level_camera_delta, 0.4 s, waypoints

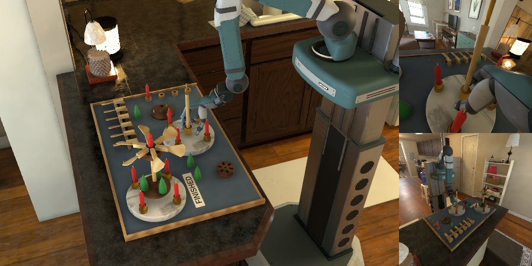R -44 1031 1239, -27 87 -41, -84 0 54, 23, tips 16 22 125, 15 77 126, 6 44 74. Base. Camera 2008, -1 65 76, 100 1 0

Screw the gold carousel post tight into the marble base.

R514500509500502499485t500500500i500491498m500500500 B500500500
